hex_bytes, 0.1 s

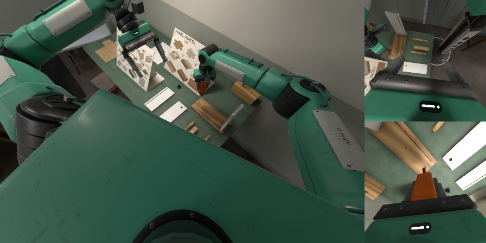R 119 572 496, 1 100 0, -99 1 -16, 42. L -113 331 387, 44 77 -47, -73 1 -68, 108. Base. Head 28 65. Camera 772, 0 91 42, 100 0 0

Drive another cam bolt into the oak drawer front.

804805819800800800B4E80080080080080080004F800800800800800
